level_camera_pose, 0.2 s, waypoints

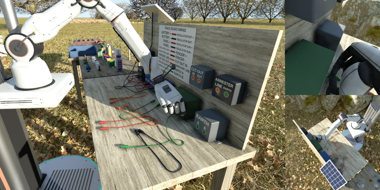R 189 466 783, 30 94 15, 36 4 -93, 0, tips 23 55 154, 26 80 157, 9 64 89, -14 62 79, -31 60 72. Base. Camera 495, 0 42 91, 100 0 0
R547617446530594515536504407000t500500500i500500500m500500500r500500500l500500500 B500500500

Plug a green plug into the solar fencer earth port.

R549617447530594515536504407000t506524486i504476484l500500499 B500499500
